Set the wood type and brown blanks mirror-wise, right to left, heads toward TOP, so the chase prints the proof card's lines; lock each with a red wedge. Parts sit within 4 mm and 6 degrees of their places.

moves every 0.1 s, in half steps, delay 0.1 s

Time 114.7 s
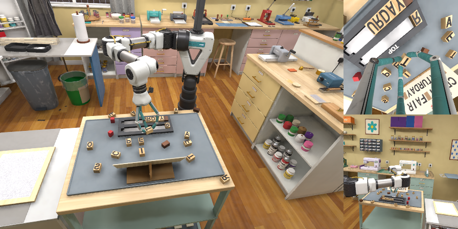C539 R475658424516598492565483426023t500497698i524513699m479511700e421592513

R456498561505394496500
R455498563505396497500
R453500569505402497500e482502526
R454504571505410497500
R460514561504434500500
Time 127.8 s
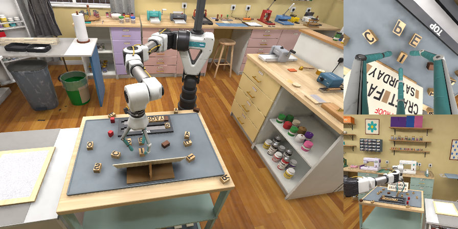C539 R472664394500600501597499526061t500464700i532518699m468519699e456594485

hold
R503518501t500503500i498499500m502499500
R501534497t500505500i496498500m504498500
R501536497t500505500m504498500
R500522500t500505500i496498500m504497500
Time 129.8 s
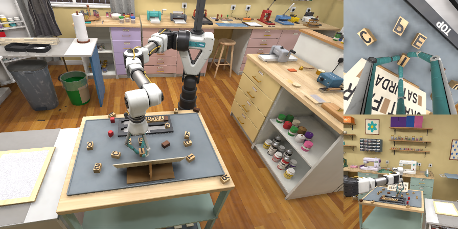C539 R471671393500600500597500526029t500492700i525514700m477513700e457598485

Rt500502499i496497499m504497499
Rt500504498i492495498m508495498
hold
Rt500505498i492497498m508497498
Rm508497498
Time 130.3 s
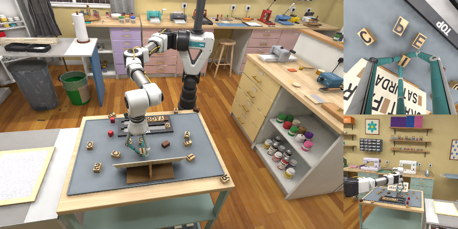C539 R471671393500600500597500526025t500495699i523513699m478512700e457598485

hold
R502496504
Ri493496498
hold
hold
R503476507
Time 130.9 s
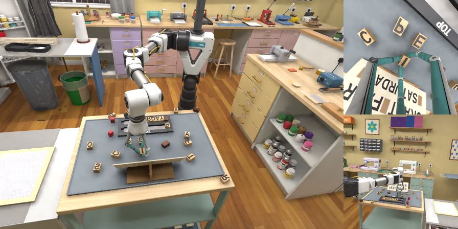C539 R471670393500600500597500526025t500495699i523513699m478512700e457598485

R507456514
R520436537
R532434562503500501500e449468529
R545450594506504499500e434476538
R554470614511508499500e437486539
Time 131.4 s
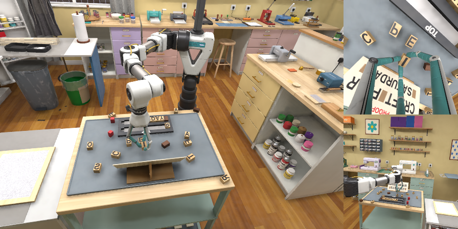C539 R475660400500600500597500526025t500495699i523513699m478512700e447592490

R562490626514510498500e441498539
R565496627516510497500e452502534
R562500621514510498500t500503499i492498498m508495498e459504530
R555504611513508498500e466506527
R544512588510506498500
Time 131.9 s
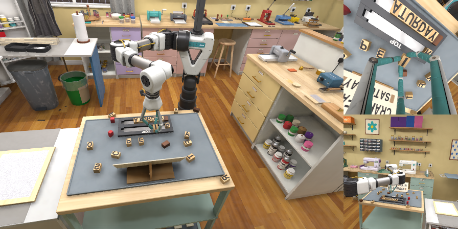C539 R487659427501600509598498519025t500495699i523513699m478512700e435592498

R533518564
R519514535
Ri493496498m508497498
hold
hold
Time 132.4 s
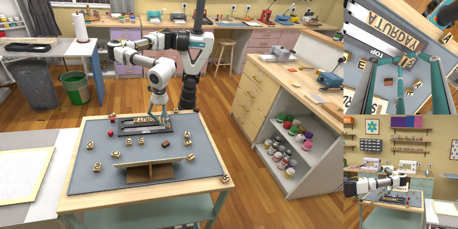C539 R492661438502599512599496517025t500495699i523513699m478511700e433593501

hold
hold
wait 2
Ri493496498m509498497
hold
hold
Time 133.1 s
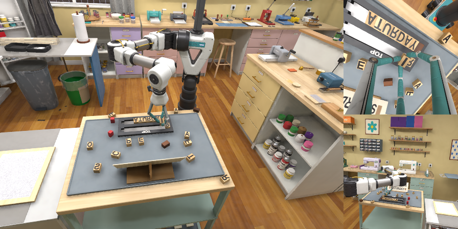C539 R492661438502599513599496517025t500495699i524512699m479512699e433593500

R501512502500496500500
R503524501502494499500m508496498
R504528503
R507522501
R507512501
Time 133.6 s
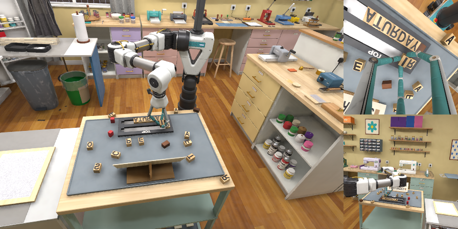C539 R492666438502599514598495519025t500495699i524512699m479512699e433596500

R509506500498500501500
R508506503491500500500
R508508507483500497500
R505508511480500496500
R505506511483500497500
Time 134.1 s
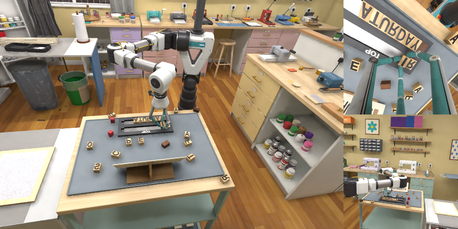C539 R494668438504600506598495519024t500495699i523511699m478512699e430597503

R504506509490500498500i492499498m508496498
hold
Rt500502499i494500499m508497498
Ri494499499m509497498
Rt500503499m510497498
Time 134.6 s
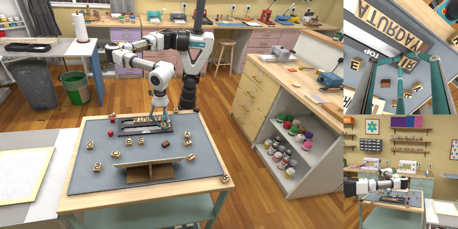C539 R494669438505600501598495520024t500495698i522512699m477511699e428598505

Rt500502500i495499499m507498499
R502498504t500501500i498500500m502499500
Rt500499500i501500500m499500500
R504496503t500498500i501501500m499501500
Rt500498500i502501500m499501500
R503492501t500497500i503502500m498502500
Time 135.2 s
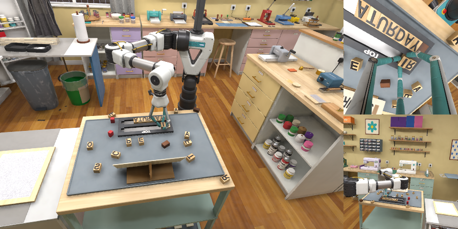C539 R494669439505600501598495520028t500493699i523513699m476511699e428598505

R503486501t500493500i505503500m495504500
R501476502t500481500i510506500m491507500
R504470500t500475500i513508500m488509500
R520464495t500480500e509480491
R534464488500506500500i504503500m496503500
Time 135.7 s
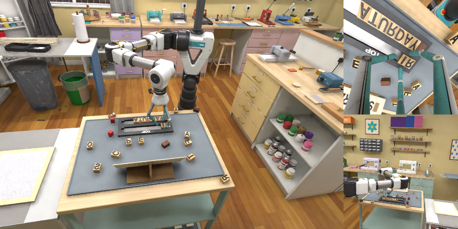C539 R494665439505600501598495520062t500470699i536520699m465520699e429596504

R546470485501534502500i499500500m501500500
R548482484499566503500i497499500m503498500
R544488486499594503500i496498500m504498500
R541494487498606501500i496498500m504498500e524492480
R537496489500612500500i496498500m504498500e521490483
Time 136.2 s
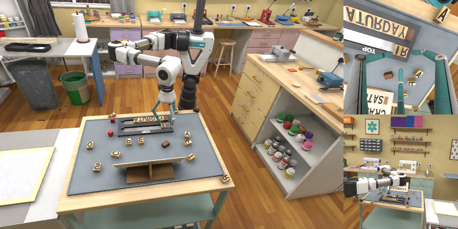C539 R503660435504600500598496478064t500464699i535520699m466520699e435593498

R535498490500614500500
R533496491501614502500m501499500
R531498492501614502500
R531498492501614502500e526494481
R529498491500614500500e526492481
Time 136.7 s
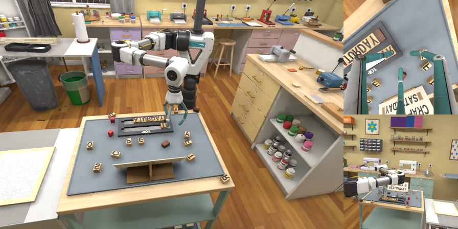C539 R510660432501600498546498411060t500464699i532519699m468518699e441592494

R531496490500614500500e525492484
R531496490500614500500e525496484
R531498492502614499500e527498483
R530500493502614499500e529498482
R531498490500614500500e526496485
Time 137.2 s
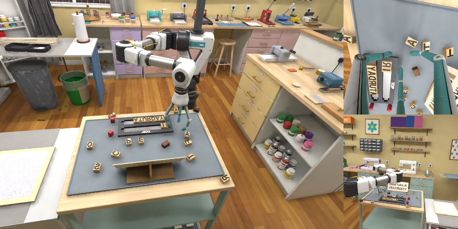C539 R517660430500600499461499408060t500464699i532519699m468518699e448590490

R531498490500614500500e528498484
R535498490500614500500e530502484
R534500488499614498500e530500484
R538502486499608498500e529498486
R538506486499600498500
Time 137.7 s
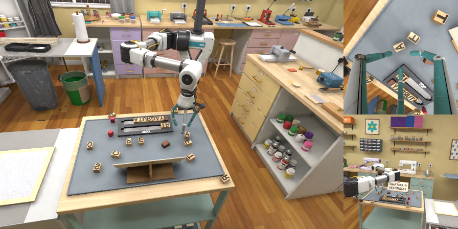C539 R523661427499600500404499471060t500464699i532519699m468518699e455589486

R539514488499576498500
R533520491500548500500
R522516494500524500500
hold
hold
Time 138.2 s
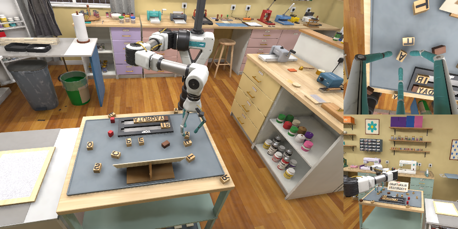C539 R530664425500600500401500516060t500464699i532519699m468518699e460590484

hold
R503498501
hold
R504508503t500504500i496498500m504498500
R504528503500496500500
R504536503i496498500m504498500
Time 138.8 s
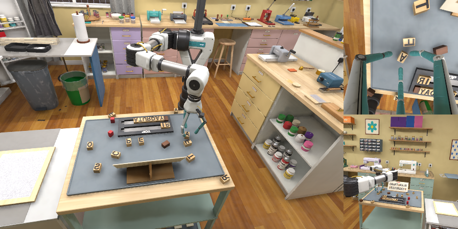C539 R530666425500600500401500515054t500467699i529517699m471517699e460592484

R503530501t500504500i496497500m504498500
R503514501m504498500
Rt500504500i496498500m504498500
Rt500504501i496498500m504497500
Ri496498500m504497500
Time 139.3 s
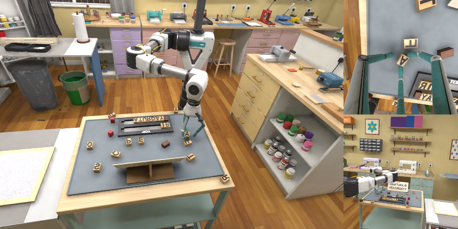C539 R531670425500600500401500514042t500473699i524514699m476514699e460594484

Rt500504500i496498500m504498500
Rt500505500i501500500m500501500
Rt500505500
Rt500505500i501501500
Rt500505500
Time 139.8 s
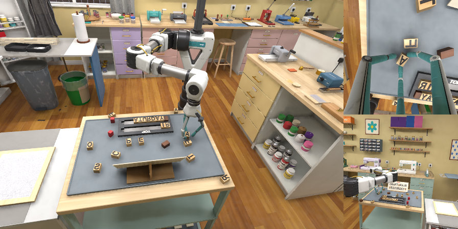C539 R531670425500600500401500514038t500480700i525514699m476513700e460594484

Rt500505500
Rt500505500
Rt500505500
Rt500505500
Rt500505500
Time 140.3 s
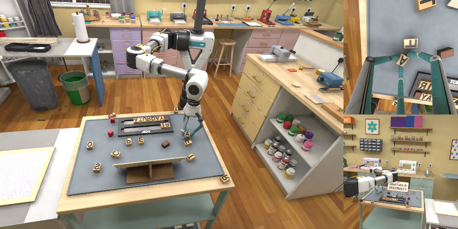C539 R531670425500600500401500514032t500488700i525514700m476514700e460594484

Rt500505500
Rt500505500
Rt500505500
Rt500502499i497499499m503498499
Rt500505498i491495498m509495498
